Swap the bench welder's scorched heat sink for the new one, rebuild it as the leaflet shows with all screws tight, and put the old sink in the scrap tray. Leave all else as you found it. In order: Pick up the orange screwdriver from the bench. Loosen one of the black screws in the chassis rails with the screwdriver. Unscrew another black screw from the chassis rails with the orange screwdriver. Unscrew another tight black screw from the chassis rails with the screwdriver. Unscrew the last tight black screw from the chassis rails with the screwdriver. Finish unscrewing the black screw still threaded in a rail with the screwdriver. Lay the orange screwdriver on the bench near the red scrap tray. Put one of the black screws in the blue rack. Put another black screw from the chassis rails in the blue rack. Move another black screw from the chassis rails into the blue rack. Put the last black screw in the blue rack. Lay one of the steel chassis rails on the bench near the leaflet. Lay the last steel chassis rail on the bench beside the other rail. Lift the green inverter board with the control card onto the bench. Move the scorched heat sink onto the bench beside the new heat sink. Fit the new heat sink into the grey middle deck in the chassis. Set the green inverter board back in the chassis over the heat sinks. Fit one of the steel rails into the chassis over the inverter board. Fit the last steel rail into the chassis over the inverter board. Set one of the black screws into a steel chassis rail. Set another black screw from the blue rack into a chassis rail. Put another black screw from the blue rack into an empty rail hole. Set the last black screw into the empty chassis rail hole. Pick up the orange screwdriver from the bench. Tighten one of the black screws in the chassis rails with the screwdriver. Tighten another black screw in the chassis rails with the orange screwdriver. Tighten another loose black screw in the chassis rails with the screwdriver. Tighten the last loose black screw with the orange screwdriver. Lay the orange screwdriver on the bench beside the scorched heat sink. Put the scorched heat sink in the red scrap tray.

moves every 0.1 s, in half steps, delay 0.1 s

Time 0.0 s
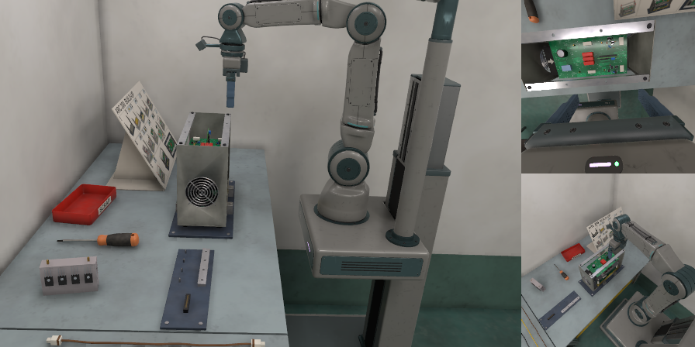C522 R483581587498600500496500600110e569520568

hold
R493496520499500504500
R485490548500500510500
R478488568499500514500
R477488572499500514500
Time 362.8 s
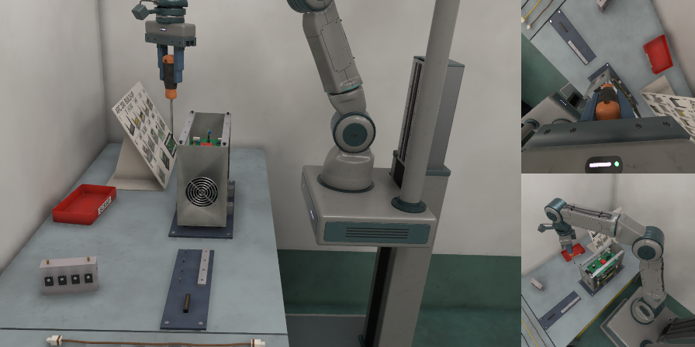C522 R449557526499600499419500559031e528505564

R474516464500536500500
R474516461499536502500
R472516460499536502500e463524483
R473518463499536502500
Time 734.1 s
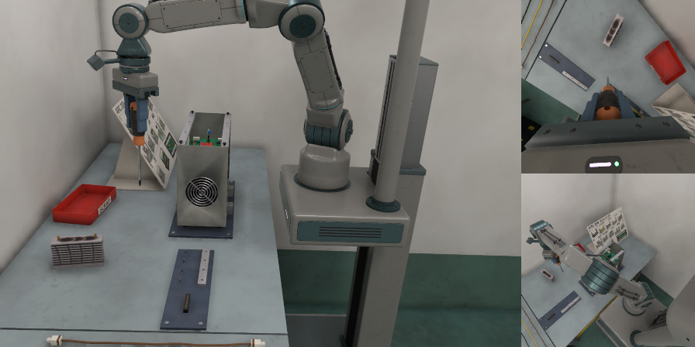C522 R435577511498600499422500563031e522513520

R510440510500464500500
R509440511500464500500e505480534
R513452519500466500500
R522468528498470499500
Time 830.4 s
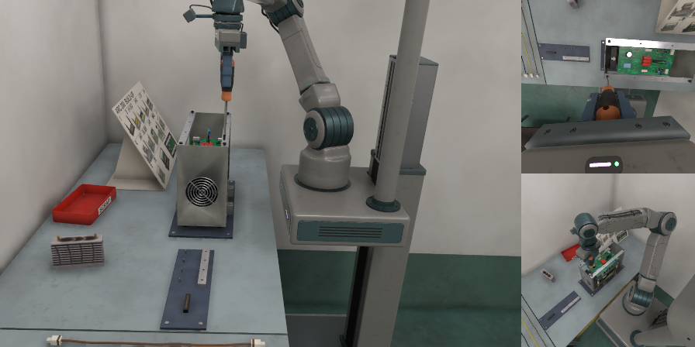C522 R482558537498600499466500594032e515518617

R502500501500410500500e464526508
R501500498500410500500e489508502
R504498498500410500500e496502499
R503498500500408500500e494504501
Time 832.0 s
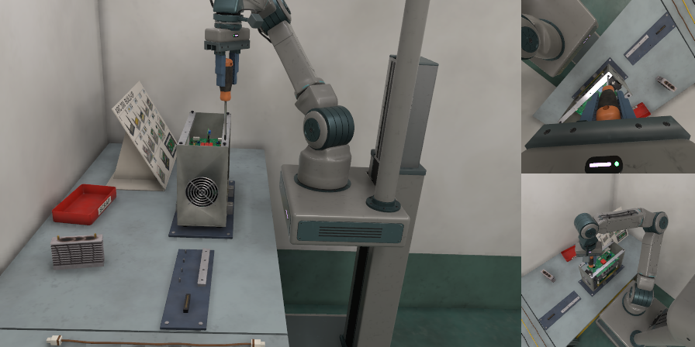C522 R482558537502600499439500421032e509522618

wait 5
R500504500
R498508499
R498508499
R500506500
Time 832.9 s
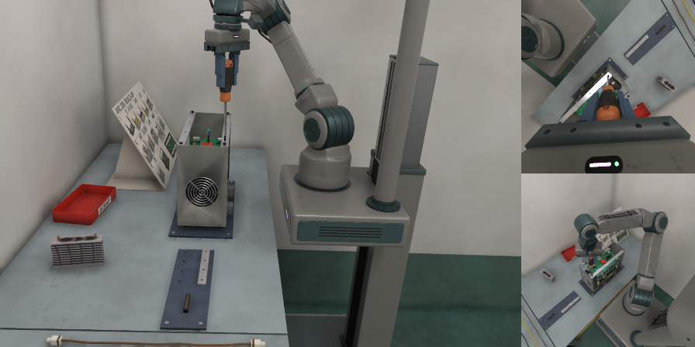C522 R482559537502600499439500421032e509522618

R502506501
R499506502500502500500
R499506502500516500500
R498504499500530500500
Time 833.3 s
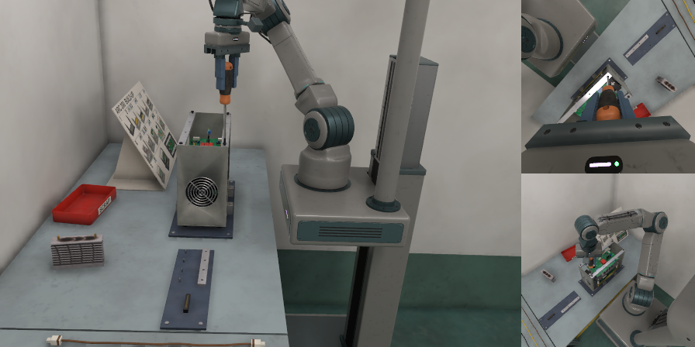C522 R482560537502600498438500422032e510522618

R498504499502536501500
R498504499502540501500
R500504500500560500500
R499504502500582500500
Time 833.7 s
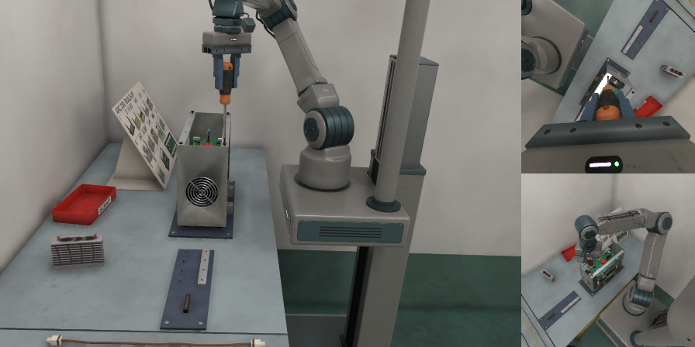C522 R482560537502600498417500443032e517517617

R500504500502592501500
R500504500503594500500
R499504502503594500500
R499504502503594500500e565462456
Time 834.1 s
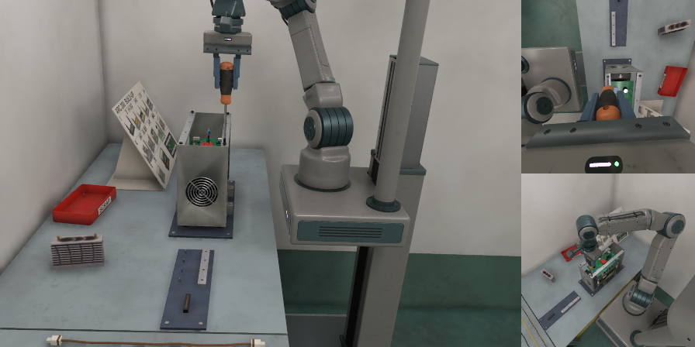C522 R482560537500600497400500508032e531508610

R499504502503594500500
R499504502503594500500
R499504502503594500500e546476457
R499504502502594501500
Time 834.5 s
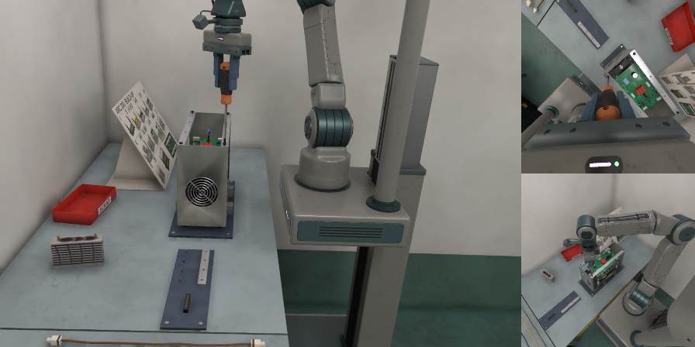C522 R482560537499600498429501570032e542502601

R500504500503594500500
R499504502503594500500e519488474
R499502502503594500500e507496490
R500502503502594501500e504500498
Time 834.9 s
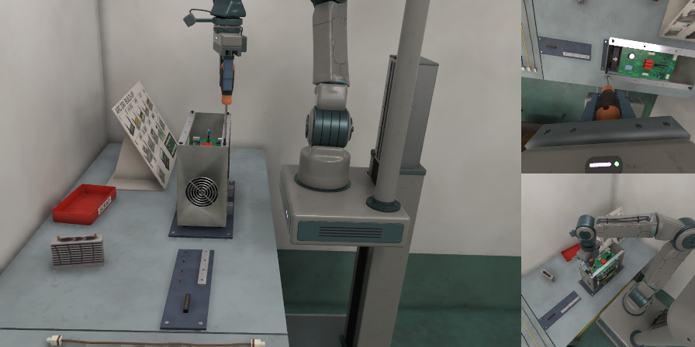C522 R482560537498600500491500600032e547500597

R500504503502594501500e503500500
R500504503502594501500e501498498
R500504503501594498500e502498497
R500504503501594498500e502500497
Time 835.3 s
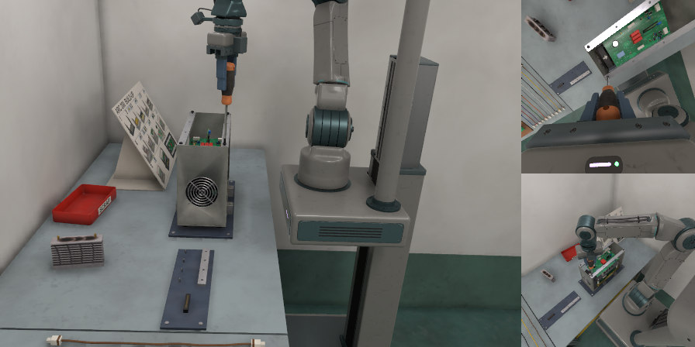C522 R482560537499600501565500576032e547500597

R502504501503594500500e497500500
R502502501503594500500e496500502
R502502501503594500500
R502502501502594501500
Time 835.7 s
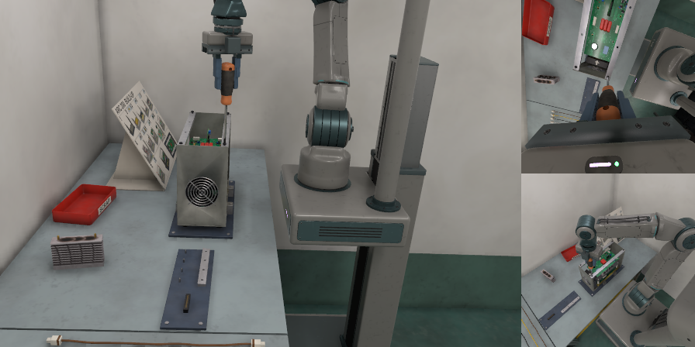C522 R482560537500600501597500525032e548500596

R502504501502592501500
R499504502503592500500
R499504502501592498500
R500504500503586500500
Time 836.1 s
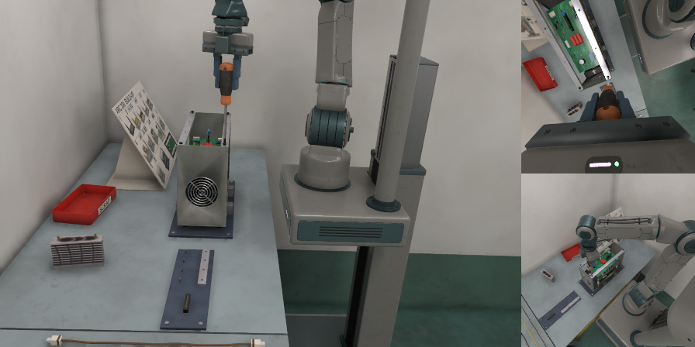C522 R482561537501600501590499457032e552498592

R503504500503554500500
R502504501503520500500
hold
hold
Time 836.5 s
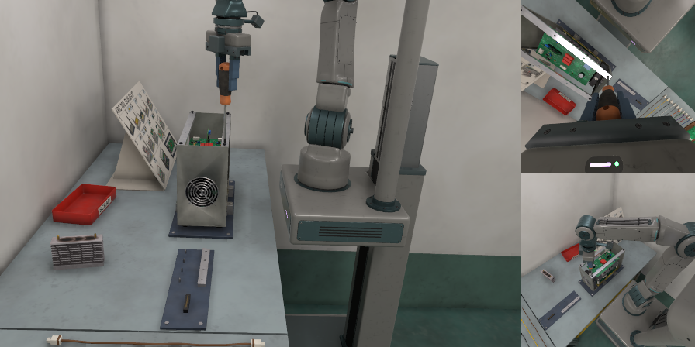C522 R482561537501600501571500430032e553498590

R499498502
R499494502
R500488503
R502486501502494501500
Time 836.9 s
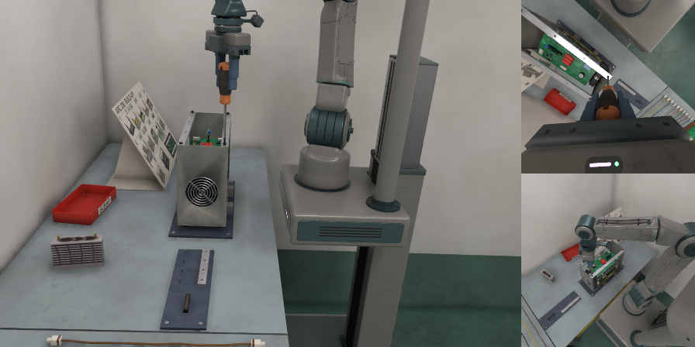C522 R482560537502600501571499430032e553498590

R500492500500462500500
R499498502500426500500e491504513
R499500502500412500500
R500498500500410500500e472510534
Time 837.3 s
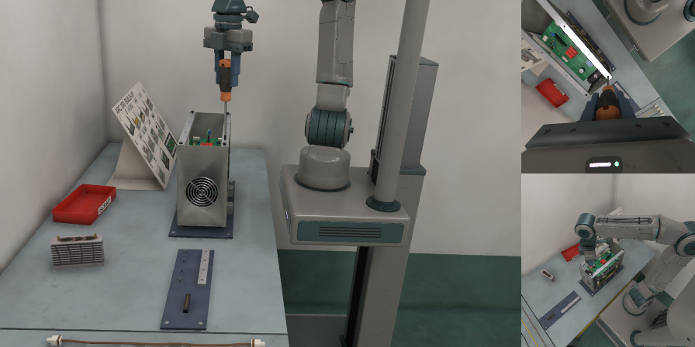C522 R482558537501600502592500460032e551499593

R498498499500408500500e459516546
R497500500498408499500
R500500500498410499500
R501500498500410500500
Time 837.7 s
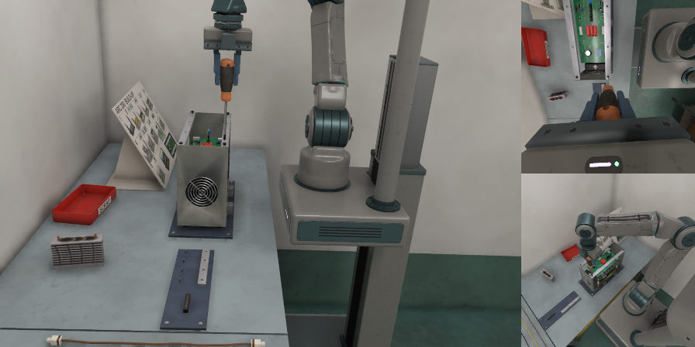C522 R482558537500600502596500528032e542502602

R501500498500410500500
R500500500500410500500
R498500499500410500500
R498500499500408500500e457524525
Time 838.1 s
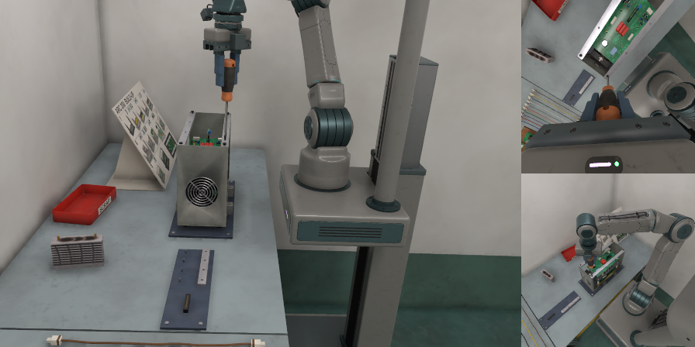C522 R483558537498600501549500587032e531508610

R498498499500408500500
R501498498500410500500
R500500500500410500500
R500500500500410500500
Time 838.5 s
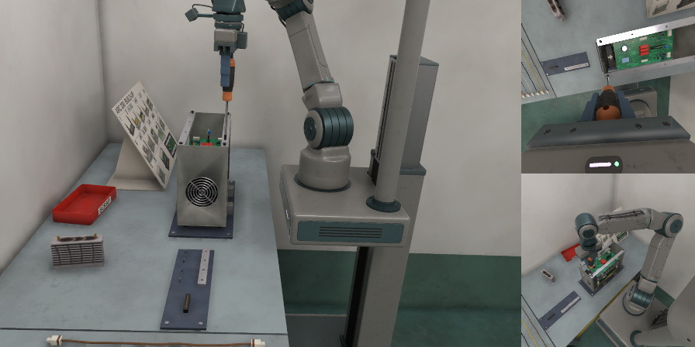C522 R483558537498600500491500600032e519515616

R500500500500408500500
R498500499500408500500e458528506
R498500499500410500500e484508501
R502500497502410501500e494502498
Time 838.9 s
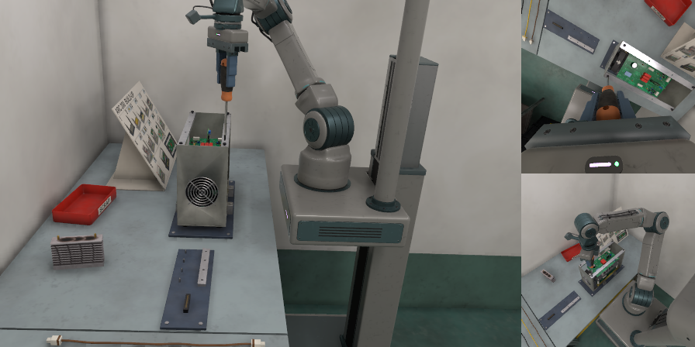C522 R482558537499600498429500571032e510521618

R501500498500410500500e493504500
R500500500500410500500e502500501
R502498501500408500500e507496500
R502498501500408500500e503498500
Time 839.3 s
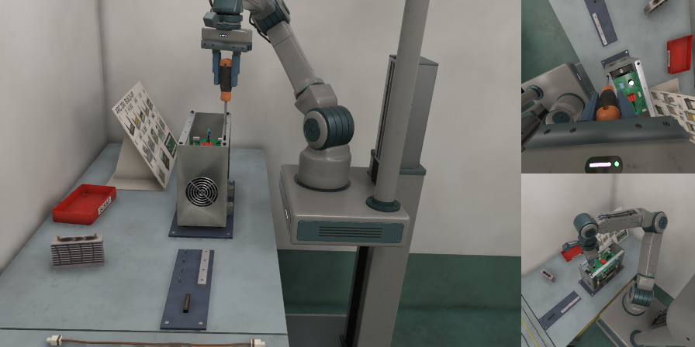C522 R482558537500600498401500510032e510522618

R500498500500410500500e500500500
R500500500500410500500e497502500
R503500500500408500500e494504501
R502500501500414500500e502498501
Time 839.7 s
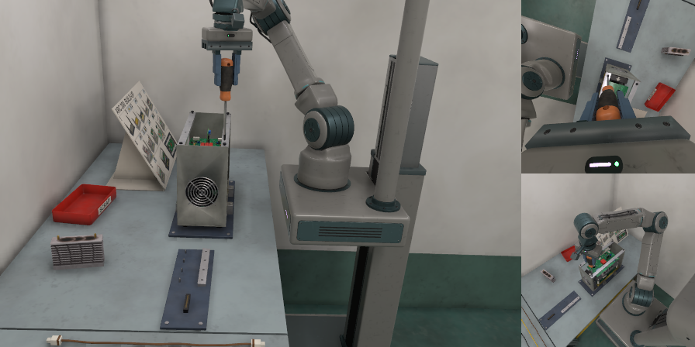C522 R482558537501600498417500445032e509522618

R500500500500446500500e507496500
hold
hold
hold
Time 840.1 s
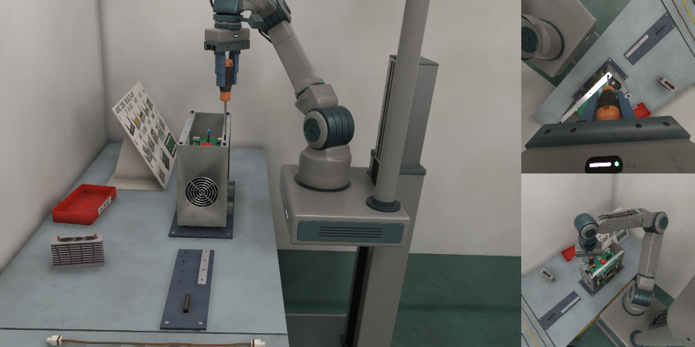C522 R482558537502600499439500421032e510522618

hold
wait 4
R500504500
R498508499
R498508499
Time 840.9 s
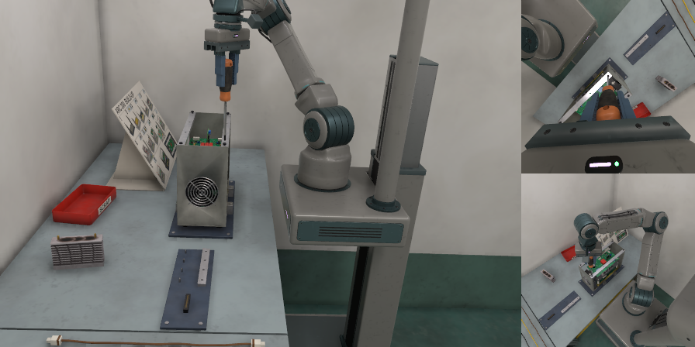C522 R482559537502600499439500421032e509522618

R499508502
R499506502
R499506502500502500500
R499506502502514501500
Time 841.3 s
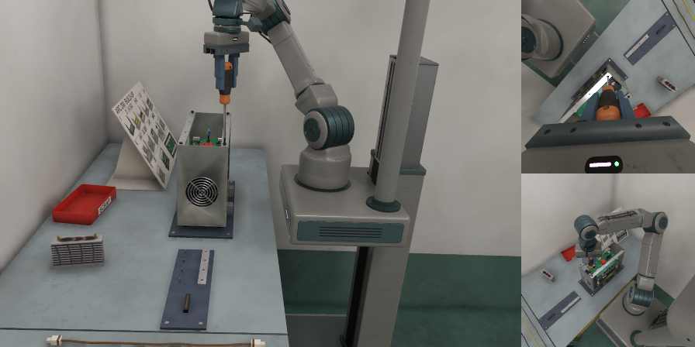C522 R482561537502600498438500421032e509522618

R500504500502528501500
R500504500502536501500
R500504500502542501500
R499504502502562501500
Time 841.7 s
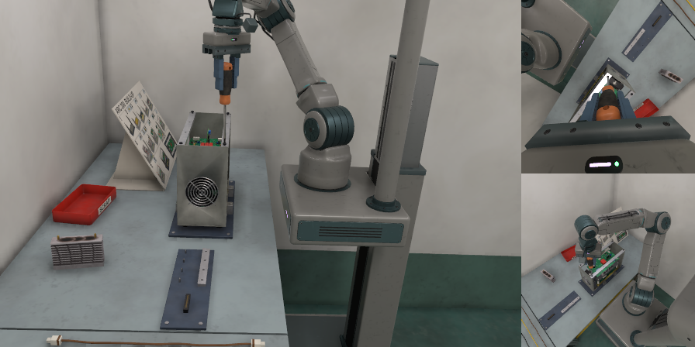C522 R482561537502600498423500436032e515518617

R500502503502582501500
R500504503502592501500
R500504500503592500500
R500504500503592500500e566458457
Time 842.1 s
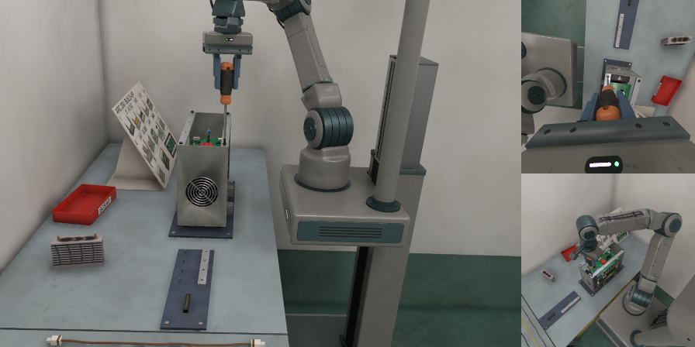C522 R482561537500600497400500500032e528510612

R500504500503594500500
R500504500503594500500
R499504502501594498500
R499502502501594498500e546476457
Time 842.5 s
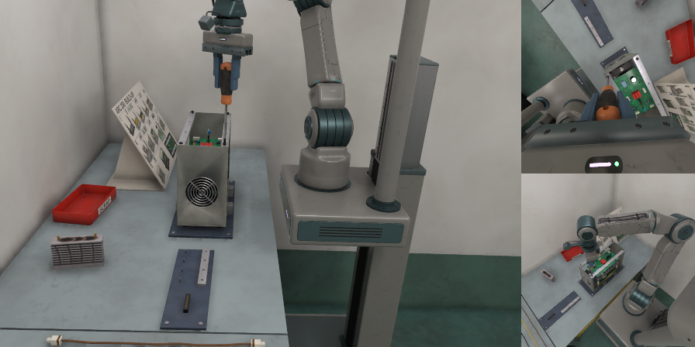C522 R482561537499600498418500557032e540503604

R499502502503592500500
R500502500503592500500
R499504502502594501500e519490477
R500504503500594500500e508496493
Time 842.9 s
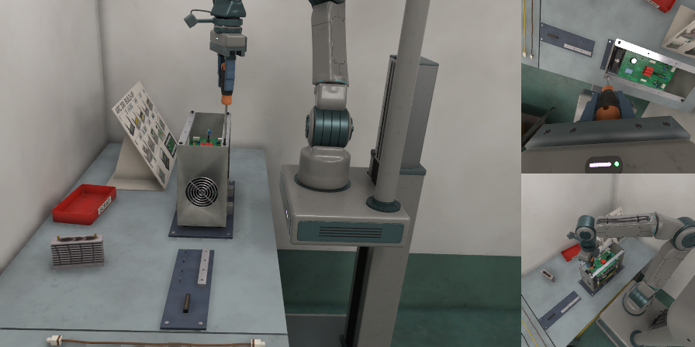C522 R482561537498600499474500597032e547500597

R502504501500592500500e503500500
R502504501503592500500e500500500
R502504501503594500500e496502502
R500504503500594500500
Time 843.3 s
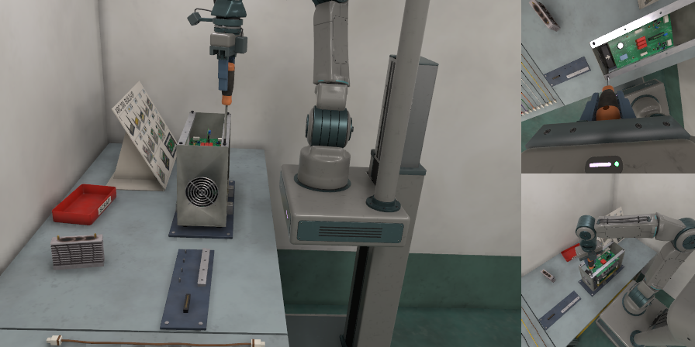C522 R482561537498600501551500586032e547500597

R500504503500592500500e504498495
R500502500503592500500e496500502
R500502500503594500500e493500502
R502502501500594500500
